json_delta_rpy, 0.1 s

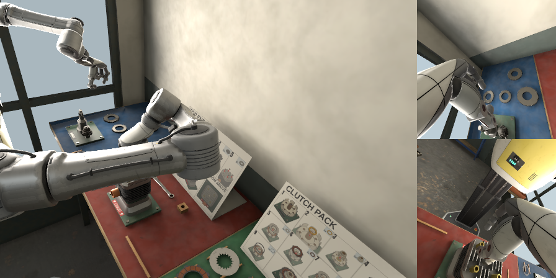R 442 -54 1111, -1 0 -100, -99 11 1, 24, tips 14 22 134, 16 79 136, 7 47 80, -11 43 72. L 504 439 1169, 0 0 -100, -87 -50 0, 24, tips 15 -23 122, 17 -79 123, 7 -47 80, -11 -44 71. Base. Camera 155 -748 1757, 53 62 -58, 80 -59 11

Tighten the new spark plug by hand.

{"right": {"position": {"x": -6.6, "y": -24.2, "z": 6.7}, "rotation": {"roll": 0.0, "pitch": -0.1, "yaw": 5.7}}}
